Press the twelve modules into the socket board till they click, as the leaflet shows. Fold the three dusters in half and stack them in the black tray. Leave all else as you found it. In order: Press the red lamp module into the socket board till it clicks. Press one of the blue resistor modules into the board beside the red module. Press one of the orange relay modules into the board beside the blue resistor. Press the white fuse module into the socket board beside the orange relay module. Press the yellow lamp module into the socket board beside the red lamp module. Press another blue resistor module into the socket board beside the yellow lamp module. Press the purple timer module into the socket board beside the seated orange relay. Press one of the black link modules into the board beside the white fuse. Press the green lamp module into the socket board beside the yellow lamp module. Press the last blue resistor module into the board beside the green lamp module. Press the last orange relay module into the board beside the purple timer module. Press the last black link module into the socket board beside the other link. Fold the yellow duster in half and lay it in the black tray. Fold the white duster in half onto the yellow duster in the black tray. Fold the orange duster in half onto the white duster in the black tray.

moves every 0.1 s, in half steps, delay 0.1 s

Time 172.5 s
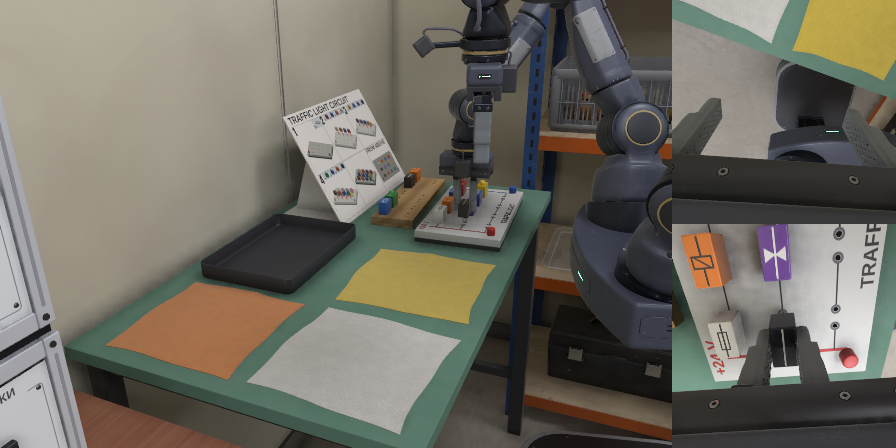C521 R573620577500600500591500460021e622500588 L557558474500600500520500598110e624494435

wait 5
R502502500
R502506502
R502510502
R500510500
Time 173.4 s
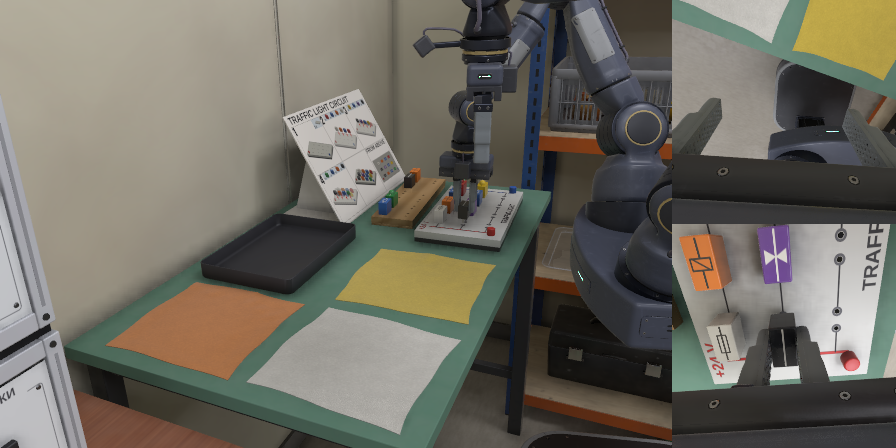C521 R573621577500600500592500460021e621501588 L557558474500600500520500598110e624494435

R500510498
R502508498
R502506500
hold
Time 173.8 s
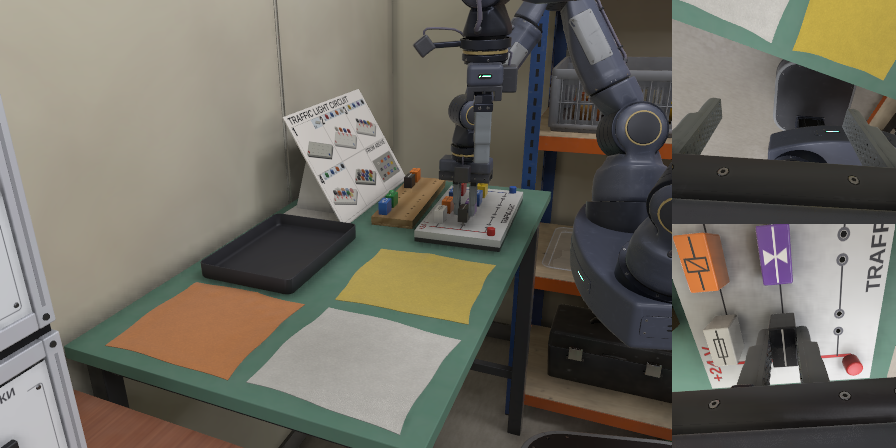C521 R573623577500600500592500460021e619501588 L557558474500600500520500598110e624494435

hold
R502506500
R502512500
R502516500
R502518500
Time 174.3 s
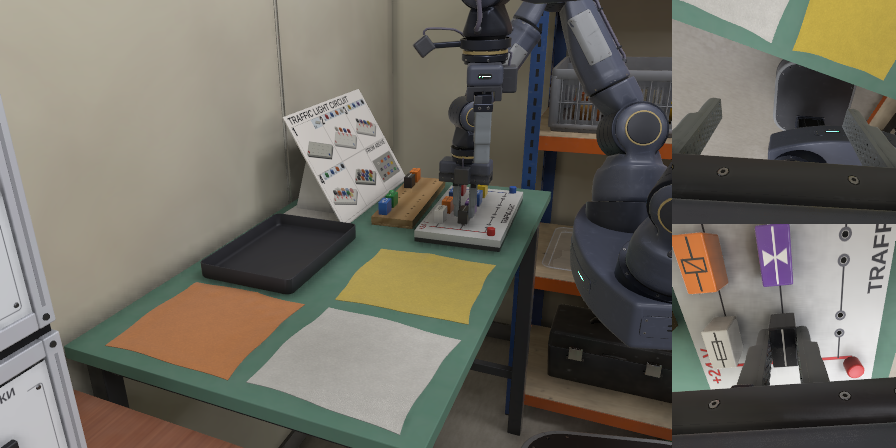C521 R573624577500600500592500460021e618502588 L557558474500600500520500598110e624494435

R502520500e485512505
R502520502e485512505
Re488508503
hold
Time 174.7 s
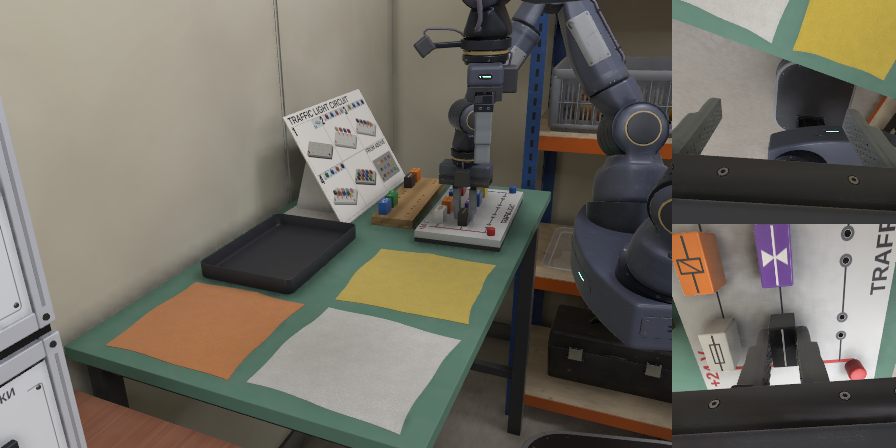C521 R573625577500600500592500460021e617503588 L557558474500600500520500598110e624494435

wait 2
R502510502
R502504500
R502498500
R502494500
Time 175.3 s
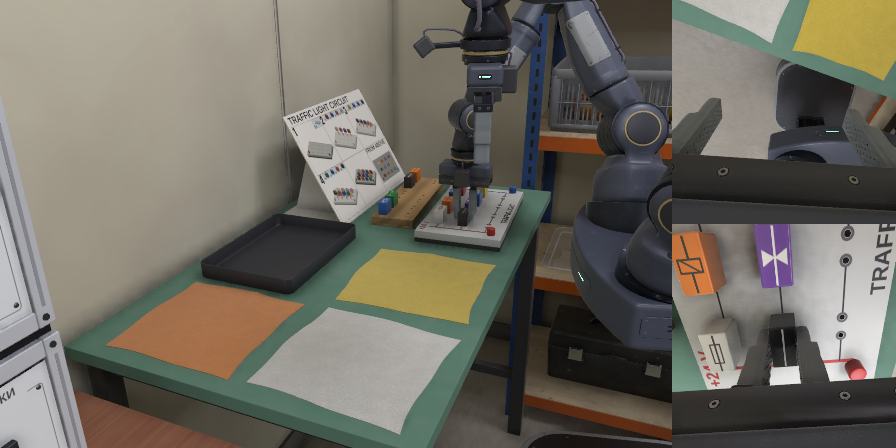C521 R573625577500600500592500460021e617503588 L557558474500600500520500598110e624494435

R502492500
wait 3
R502496500
R502500500500500500519
hold
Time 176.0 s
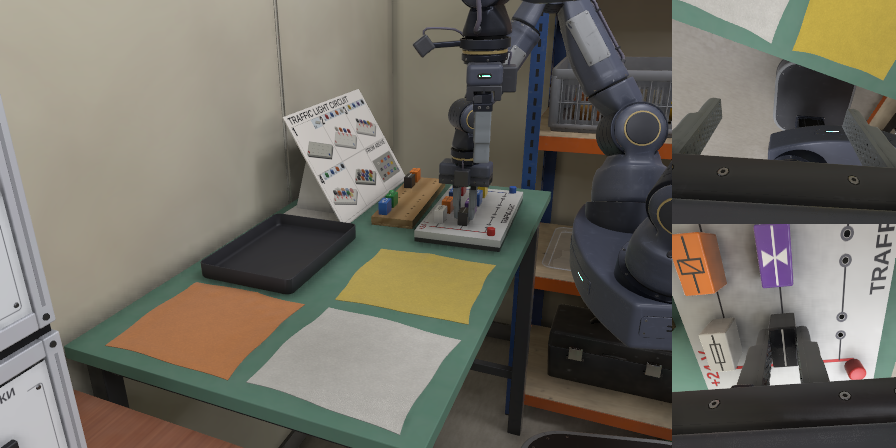C521 R573625577500600500592500460021e618502588 L557558474500600500520500598110e624494434

hold
hold
hold
hold
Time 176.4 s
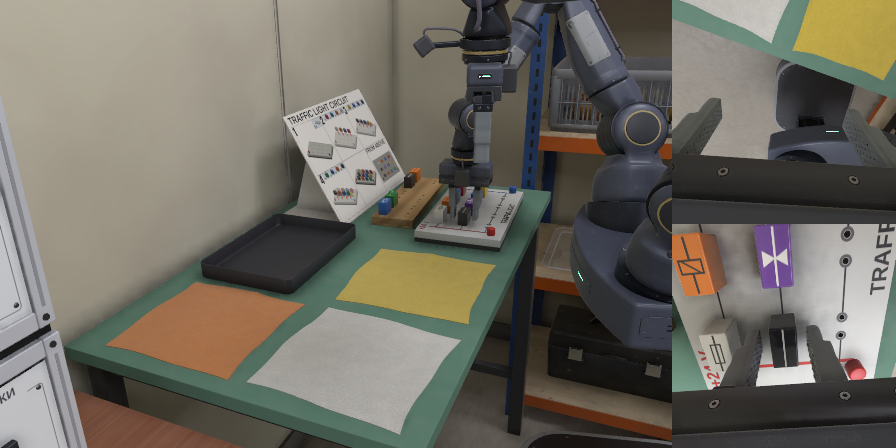C521 R573625577500600500592500460040e618503588 L557558474500600500520500598110e624494435

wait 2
R502488500
R502476500
R500462500
R500452500
R493442509
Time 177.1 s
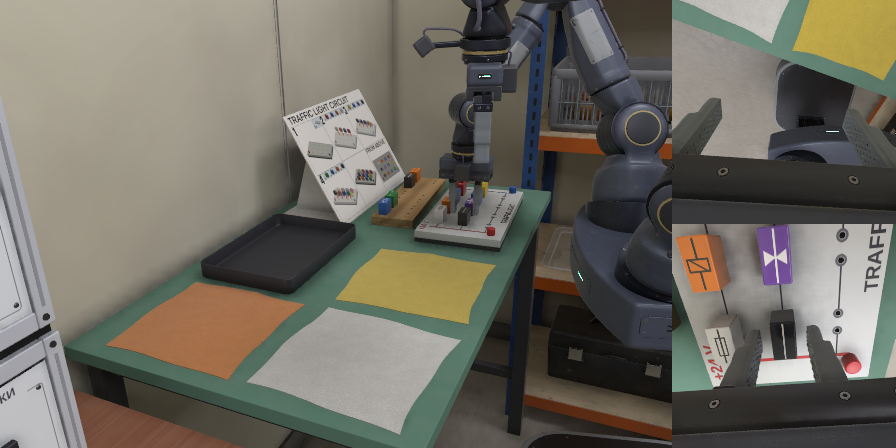C521 R573619577500600500592500460040e623500588 L557558474500600500520500598110e624494435

R482440520
R466460537
R453482551
R448498559
